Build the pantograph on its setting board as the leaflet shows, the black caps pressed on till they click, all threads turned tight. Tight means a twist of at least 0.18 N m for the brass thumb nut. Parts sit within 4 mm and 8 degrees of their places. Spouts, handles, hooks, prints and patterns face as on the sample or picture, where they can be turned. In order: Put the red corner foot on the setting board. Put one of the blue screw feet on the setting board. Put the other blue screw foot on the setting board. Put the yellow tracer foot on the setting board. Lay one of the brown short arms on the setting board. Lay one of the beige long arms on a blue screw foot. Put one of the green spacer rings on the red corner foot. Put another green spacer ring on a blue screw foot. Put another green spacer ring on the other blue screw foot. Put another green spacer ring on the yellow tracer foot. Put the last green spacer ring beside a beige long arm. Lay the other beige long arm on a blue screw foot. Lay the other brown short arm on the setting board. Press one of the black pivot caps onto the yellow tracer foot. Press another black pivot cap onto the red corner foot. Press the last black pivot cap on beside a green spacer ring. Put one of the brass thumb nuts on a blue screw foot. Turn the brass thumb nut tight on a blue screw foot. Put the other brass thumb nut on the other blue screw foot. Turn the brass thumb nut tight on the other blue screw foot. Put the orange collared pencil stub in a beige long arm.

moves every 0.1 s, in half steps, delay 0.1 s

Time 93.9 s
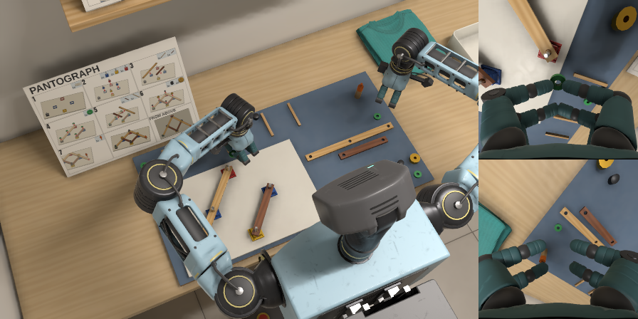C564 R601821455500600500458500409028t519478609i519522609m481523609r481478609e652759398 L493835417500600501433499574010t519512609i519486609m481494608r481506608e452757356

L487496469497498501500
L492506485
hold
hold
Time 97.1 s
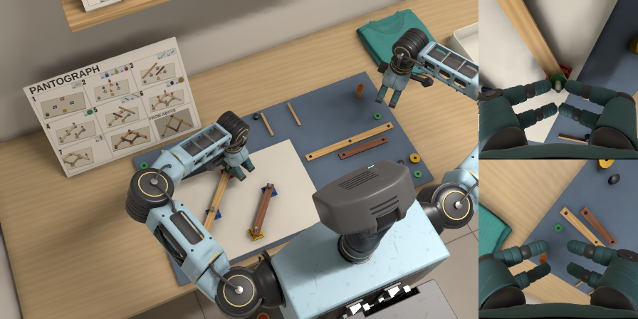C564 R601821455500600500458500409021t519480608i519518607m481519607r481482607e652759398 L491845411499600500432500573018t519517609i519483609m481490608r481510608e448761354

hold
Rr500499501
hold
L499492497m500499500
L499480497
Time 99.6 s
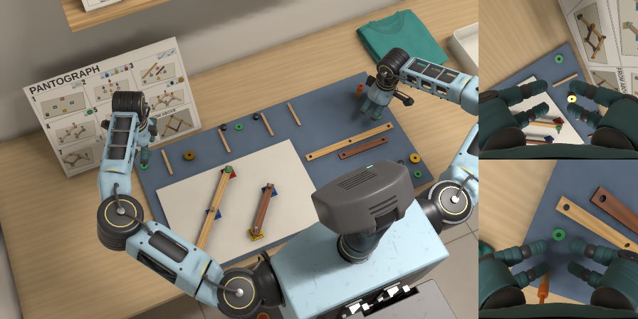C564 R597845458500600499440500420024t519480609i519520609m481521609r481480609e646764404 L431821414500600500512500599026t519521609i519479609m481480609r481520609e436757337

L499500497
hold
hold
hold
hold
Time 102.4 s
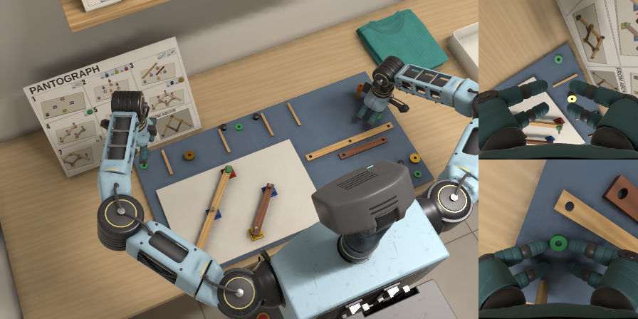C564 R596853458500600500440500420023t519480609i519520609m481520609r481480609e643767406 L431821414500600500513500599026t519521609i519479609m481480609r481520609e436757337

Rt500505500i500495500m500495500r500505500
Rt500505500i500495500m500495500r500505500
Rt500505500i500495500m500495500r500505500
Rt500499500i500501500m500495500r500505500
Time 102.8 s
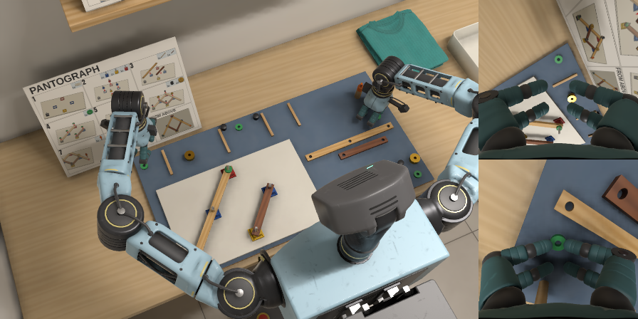C564 R596853458500600500440500420011t519486609i519514609m481514609r481486609e643767406 L431821414500600500513500599026t519521609i519479609m481480609r481520609e436757337

Rm500495500r500505500 L501500498
Rm500495500r500505500
Rm500495500r500505500
Rt500502499i500498499m500499499r500501499
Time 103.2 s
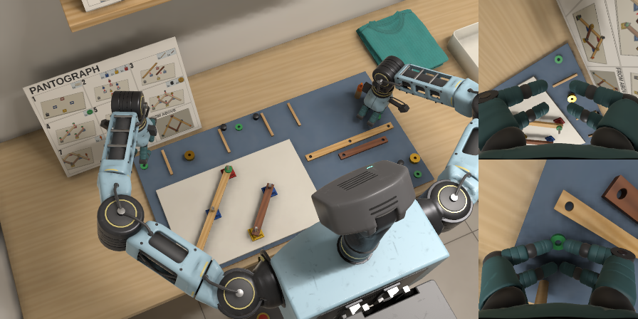C564 R596853458500600500440500420012t519486609i519514609m481508609r481492609e643767406 L431821414500600500513500599026t519521609i519479609m481480609r481520609e436757337

Rt500504498i500495498m500497497r500503497
R501498498
R499490497i500495498m500497497r500503497
R496480496t500503498m500497497r500503497
R481472484t500504498i500494496m500496497r500504497
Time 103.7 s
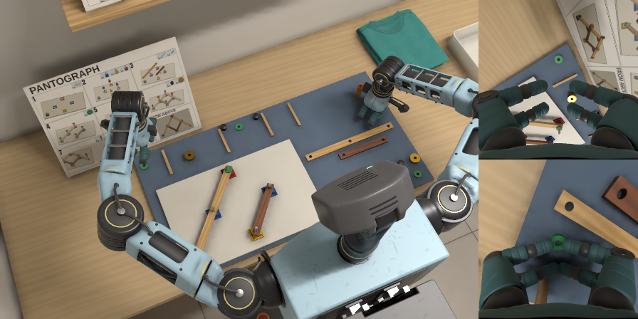C564 R596853458500600500440500420010t519487609i519513609m481507608r481494608e643767406 L431821414500600500513500599026t519521609i519479609m481480609r481520609e436757337

R462468470i500493495
R437468451
R418470436t500505497i500492495m500495497r500505497e480484512
R401470426i500491494m500494496r500506496e470482519
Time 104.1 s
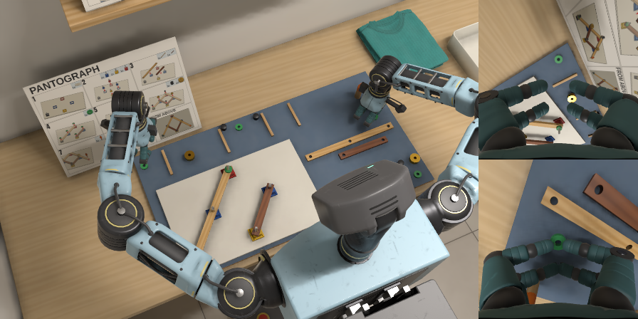C564 R591849455500600500440500420010t519487609i519513609m481506607r481494607e643765406 L431821414500600500513500599026t519521609i519479609m481480609r481520609e436757337

R391470418e461480523
R386470411t500507496i500490493m500493495r500507495e450480529
R384470410
R385470409
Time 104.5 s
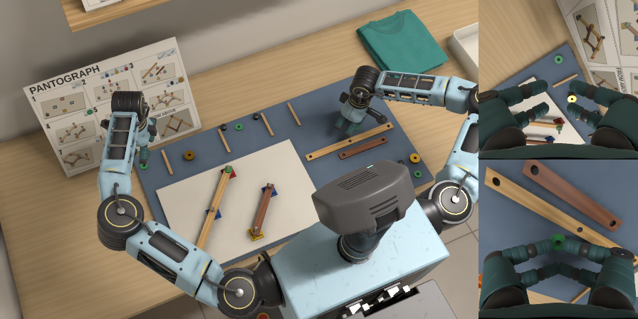C564 R575844443500600500440501420010t519487609i519513609m481506607r481494607e638762409 L431821414500600500513500599026t519521609i519479609m481480609r481520609e436757337

R385470409
R382470409
R382470409
R382470409e396486524
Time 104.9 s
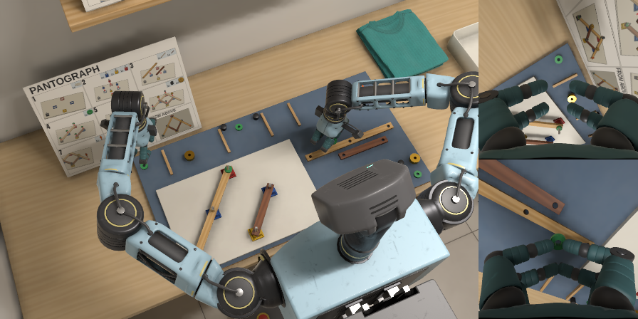C564 R556839429501600500440501420010t519487609i519513609m481506607r481495607e627760414 L431821414500600500513500599026t519521609i519479609m481480609r481520609e436756337

R383470408e393482518
R384470410
R384470410
R387472412
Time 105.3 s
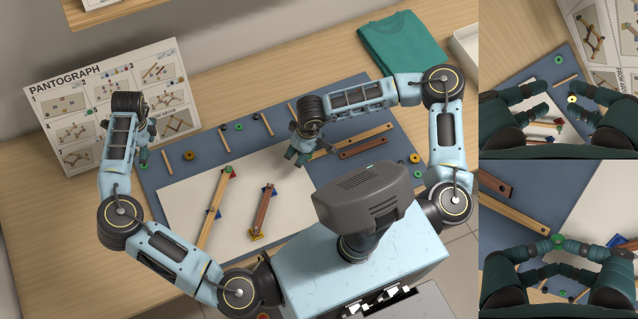C564 R537835415501600500440501420010t519487609i519513609m481506607r481495607e610757417 L431821414500600500513500599026t519521609i519479609m481480609r481520609e436757337

R391474414
R404480425
R420488437
R447502458
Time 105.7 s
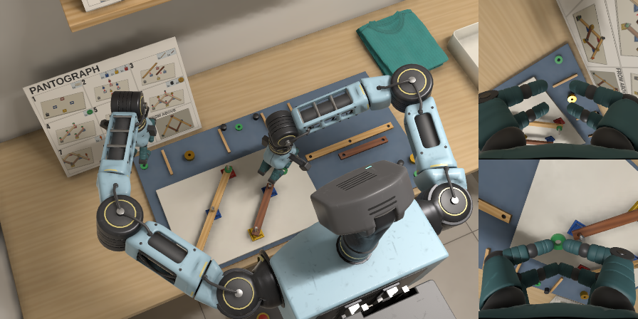C564 R520831402501600500440501420010t519487609i519513609m481506607r481495607e592756416 L431821414500600500513500599026t519521609i519479609m481480609r481520609e436757337

R472512475
R490512488
hold
hold
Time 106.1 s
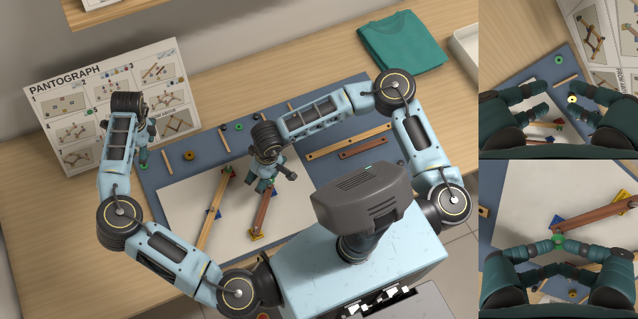C564 R513832396501600500440500420010t519487609i519513609m481506607r481495607e584757415 L431821414500600500513500599026t519521609i519479609m481480609r481520609e436757337

hold
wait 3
R504500500
hold
R504500500
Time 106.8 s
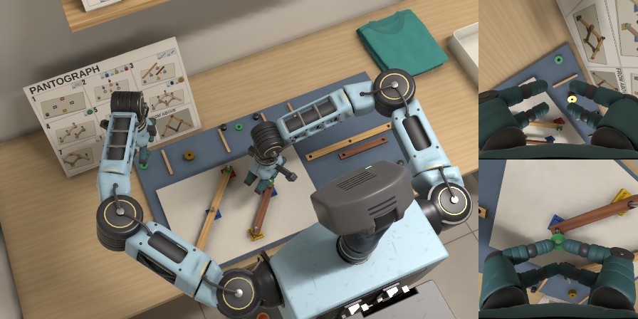C564 R513832396500600500440500420010t519487609i519513609m481506607r481495607e584757415 L431821414500600500513500599026t519521609i519479609m481480609r481520609e436757337

hold
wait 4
R503510499
R503522499
R503530499
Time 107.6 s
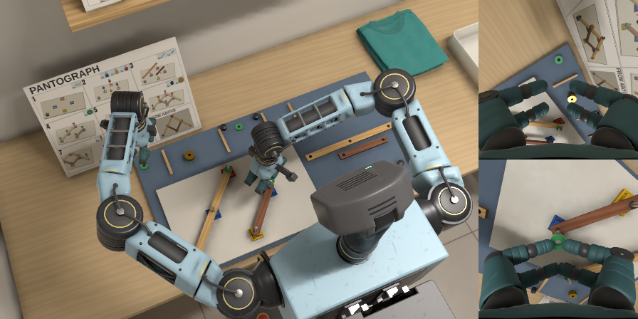C564 R513833396500600500440500420010t519487609i519513609m481506607r481495607e584758415 L431821414500600500513500599026t519521609i519479609m481480609r481520609e436757337

R503530499
R503528499
R503526499
R503528499
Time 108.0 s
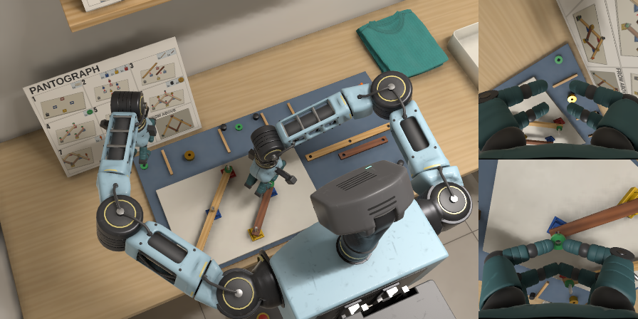C564 R513838396500600500440500420010t519487609i519513609m481506607r481495607e584760415 L431821414500600500513500599026t519521609i519479609m481480609r481520609e436757337

R503532499
R503530499
R503526499
R501516498
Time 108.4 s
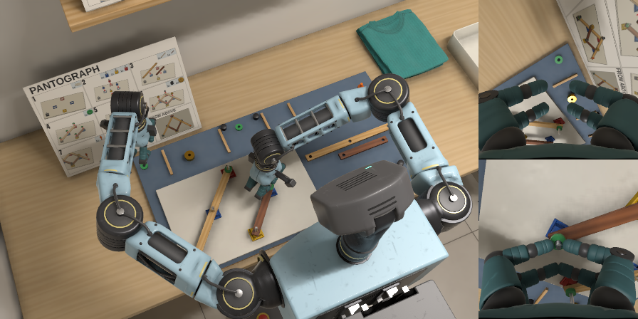C564 R513843397500600500440500420010t519487609i519513609m481506607r481495607e583762415 L431821414500600500513500599026t519521609i519479609m481480609r481520609e436757337

hold
hold
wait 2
Rt500503498i500494496m500497498r500503498
Rt500500499i500501500m500500501r500500501
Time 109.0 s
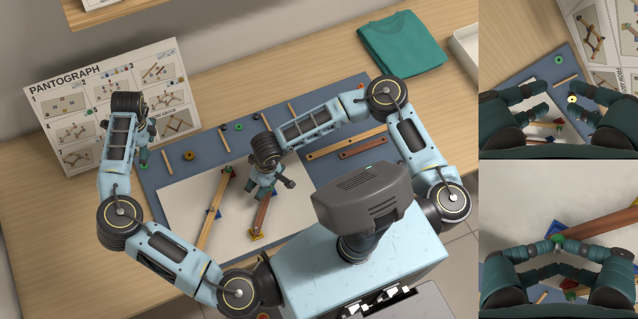C564 R513844396500600500440500420010t519487609i519513609m481506607r481495607e582764414 L431821414500600500513500599026t519521609i519479609m481480609r481520609e436757337

Rt500498500i500502500m500502500r500498500
Rt500495500i500505500m500504500r500496500
Rt500491501i500509500m500512500r500488500
Rt500494500i500506500m500512500r500488500
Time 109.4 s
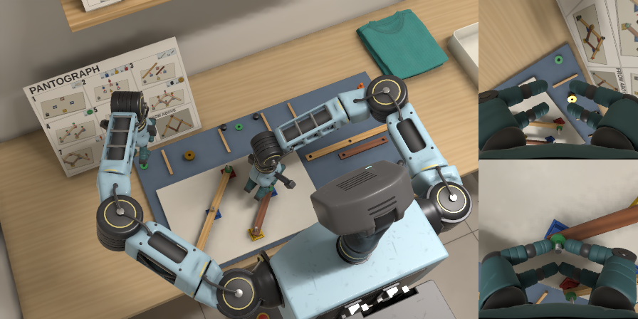C564 R513844396500600500440500420015t519484609i519516609m481508608r481492608e582764414 L431821414500600500513500599026t519521609i519479609m481480609r481520609e436757337

Rm500510501r500490501
Rr500494501
Rm500503501
hold
R503492499
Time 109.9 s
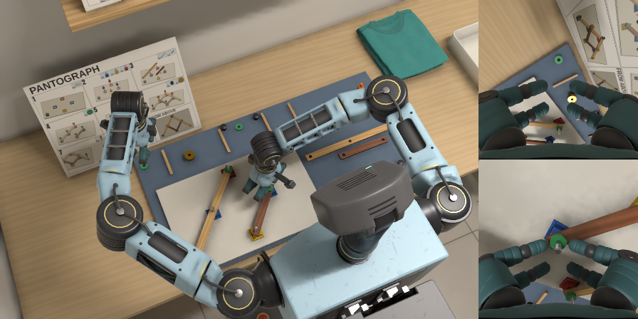C564 R513844396500600500440500420025t519479609i519520609m481520609r481480609e582764414 L431821414500600500513500599026t519521609i519479609m481480609r481520609e436757337

R503480499
R505466498500494500500
R512456499500484500500
R517454497500470500500
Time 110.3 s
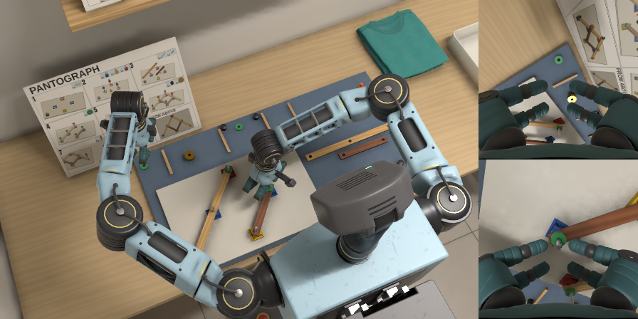C564 R513841396500600500441500419025t519479609i519520609m481520609r481480609e583762415 L431821414500600500513500599026t519521609i519479609m481480609r481520609e436757337

R521460497500460500500
R524468496500454500500
R526474497500450500500e521482504
R529480496500450500500
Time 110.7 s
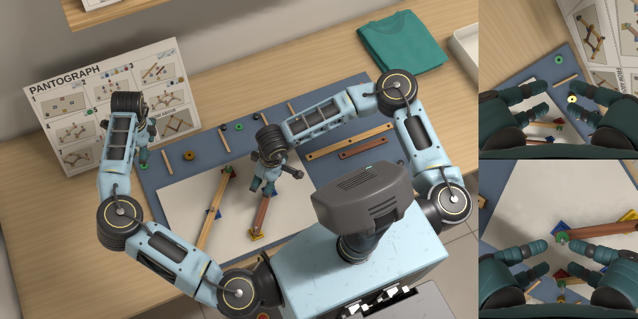C564 R516835396500600500459500409025t519479609i519520609m481520609r481480609e586759415 L431821414500600500513500599026t519521609i519479609m481480609r481520609e436757337

R529482496500450500500
R529484496500450500500
R529486496498450499500
R529486496498450499500
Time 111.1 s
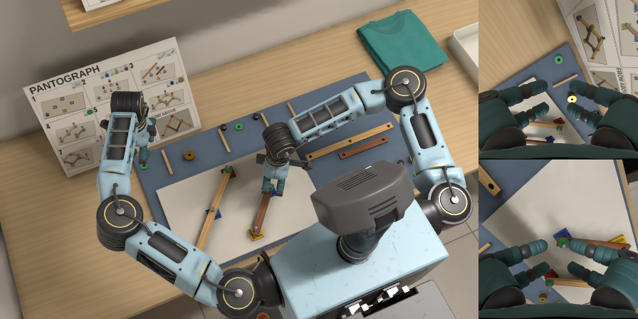C564 R520832396500600500486500401025t519479609i519520609m481520609r481480609e590757416 L431821414500600500513500599026t519521609i519479609m481480609r481520609e436757337

R529486496500450500500
R530486495500450500500
R531486496500450500500
R531486496500450500500
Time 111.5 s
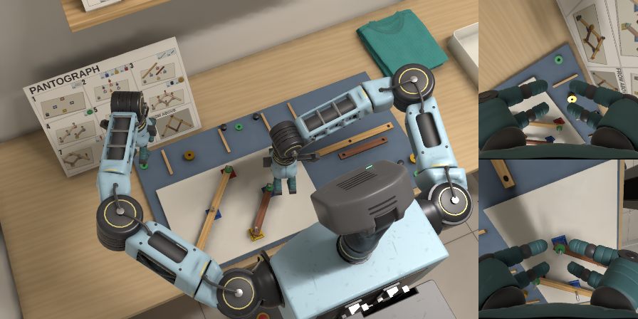C564 R524830395500600500514500401025t519479609i519520609m481520609r481480609e595756417 L431821414500600500513500599026t519521609i519479609m481480609r481520609e436757337

R532486498500450500500
R532486498500450500500
R533486496500450500500
R533486496500450500500
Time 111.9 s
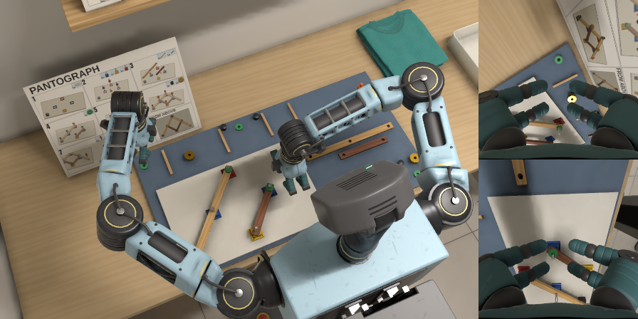C564 R529828395500600500540500408025t519479609i519520609m481520609r481480609e599755417 L431821414500600500513500599026t519521609i519479609m481480609r481520609e436757337

R533486496500450500500
R535486497500450500500
R537486498500450500500
R537486498500450500500 L503504499
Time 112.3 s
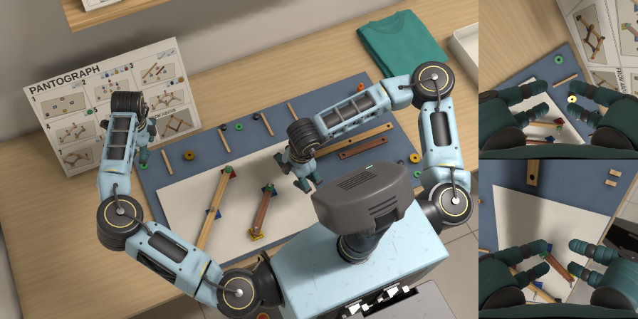C564 R534826395500600500564500423025t519479609i519520609m481520609r481480609e605755417 L431821414500600500513500599026t519521609i519479609m481480609r481520609e436757337

R537484498500450500500 L503516499
R536484500501450498500e536488496 L504540497
R536486500501450498500 L502570496
R536486500500450500500 L502592496
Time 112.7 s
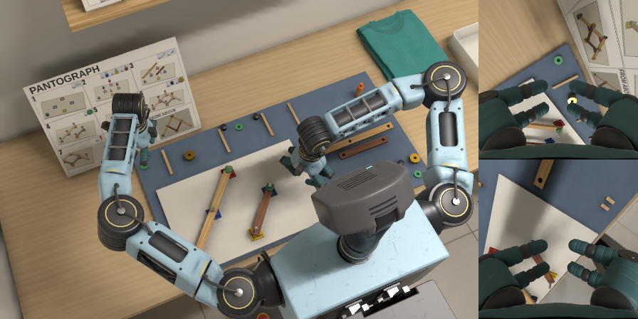C564 R540824395500600500582500443025t519479609i519521609m481520609r481480609e611754417 L431825414500600500513500599026t519521609i519479609m481480609r481520609e436758337

R536486500500450500500 L501604498
R534488499500454500500 L503596499
R529490501500460500500 L503576499
R522492500500472500500 L501548498
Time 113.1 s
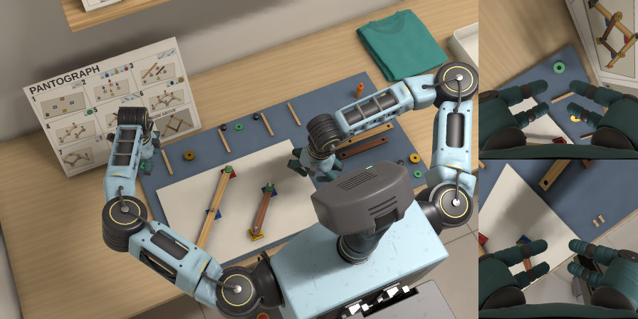C564 R545822395500600500595500467025t519479609i519520609m481520609r481480609e617753416 L431840414500600500513500599026t519521609i519479609m481480609r481520609e437764339

L501526498
hold
hold
hold
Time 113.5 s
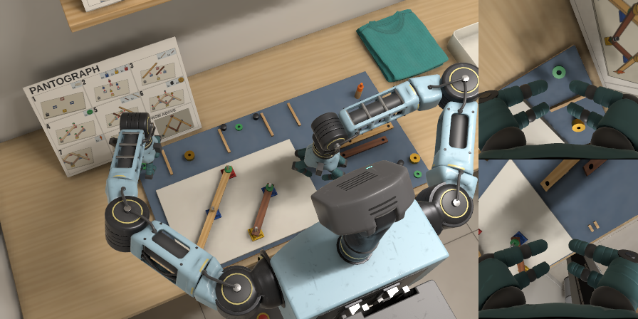C564 R547821395500600500597500476025t519479609i519520609m481520609r481480609e620753415 L431845414500600500513500599026t519521609i519479609m481480609r481520609e437767340

hold
hold
hold
hold
L504496497
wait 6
L500508500
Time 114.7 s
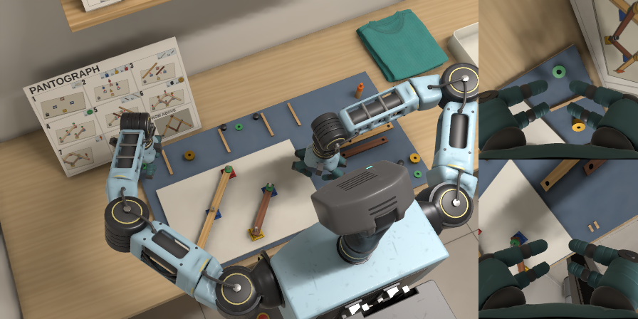C564 R547821395500600500597500476025t519479609i519521609m481520609r481480609e620753415 L431845414500600500513500599026t519521609i519479609m481480609r481520609e437767340

L497520501
L497534501
L500540500
L500538500
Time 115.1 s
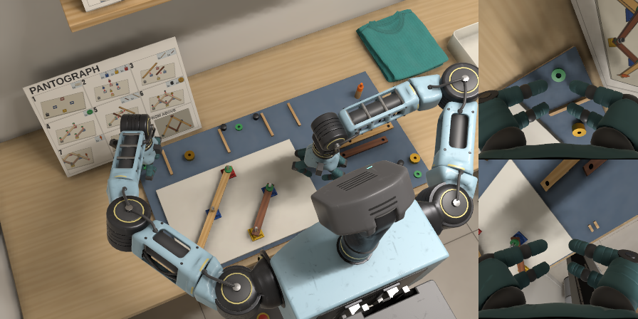C564 R547821395500600500597500476025t519479609i519520609m481520609r481480609e620753415 L430849414500600500513500599026t519521609i519479609m481480609r481520609e438768341

L501530498
L501518498
hold
hold
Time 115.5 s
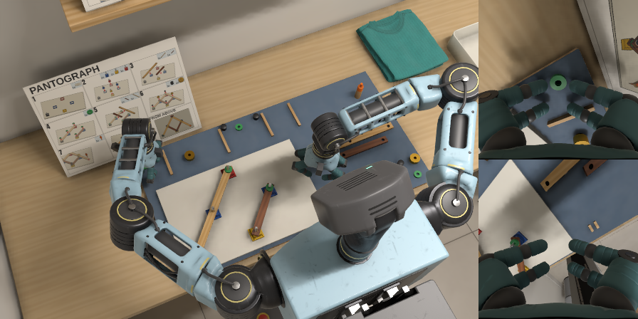C564 R547821395500600500597500476025t519479609i519520609m481520609r481480609e620753415 L430853414500600500513500599026t519521609i519479609m481480609r481520609e439771342

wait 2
Lt500495500i500505500m500505500r500495500
hold
Lt500495500i500505500r500495500
Lt500495500i500505500m500505500r500495500
